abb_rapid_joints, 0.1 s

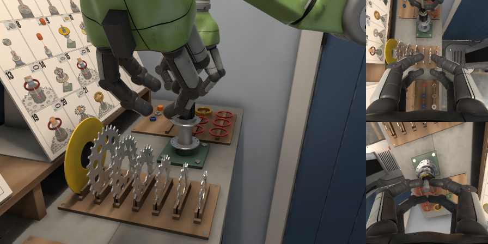R joints -14 6 34 76 112 157 141, 512 -89 119, 0 0 -100, 97 -25 0, 11, tips 18 -14 131, 18 13 131, -18 8 128, -18 -7 128. L joints 9 -20 90 33 84 -135 51, 498 129 190, 0 -53 -85, -100 0 0, 12, tips 18 14 147, 18 -14 146, -18 -14 146, -18 14 146. Torso joints 782. Base. Camera 397 434 300, 22 -89 -41, -97 -24 2
T_ROB_R: MoveAbsJ [-14.2,5.8,34.1,76.5,112.2,156.7,141.2], vmax, fine, tool0;
T_ROB_R: g_MoveTo 10.6;
T_ROB_R: Set_thumb [18.4,-13.9,130.6];
T_ROB_R: Set_index [18.4,12.7,130.6];
T_ROB_R: Set_middle [-18.4,8.0,128.4];
T_ROB_R: Set_ring [-18.4,-7.0,128.4];
T_ROB_L: MoveAbsJ [8.9,-19.5,90.4,33.4,84.1,-135.5,51.1], vmax, fine, tool0;
T_ROB_L: g_MoveTo 12.3;
T_ROB_L: Set_thumb [18.4,14.3,146.5];
T_ROB_L: Set_index [18.4,-14.0,146.3];
T_ROB_L: Set_middle [-18.4,-14.1,146.3];
T_ROB_L: Set_ring [-18.4,14.1,146.3];
Set_torso [782.1];
Set_base [0.0,0.0,0.0];

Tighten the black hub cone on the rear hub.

T_ROB_R: MoveAbsJ [-14.4,6.3,32.3,78.1,111.2,157.9,148.3], vmax, fine, tool0;
T_ROB_R: g_MoveTo 10.4;
T_ROB_R: Set_thumb [18.4,-15.0,130.6];
T_ROB_R: Set_middle [-18.4,7.6,128.4];
T_ROB_R: Set_ring [-18.4,-8.0,128.4];
T_ROB_L: MoveAbsJ [8.9,-19.4,90.4,33.4,84.1,-135.5,51.0], vmax, fine, tool0;
T_ROB_L: Set_thumb [18.4,14.2,146.5];
T_ROB_L: Set_index [18.4,-14.2,146.4];
T_ROB_L: Set_middle [-18.4,-14.3,146.4];
T_ROB_L: Set_ring [-18.4,14.2,146.4];
Set_base [0.0,0.1,0.0];
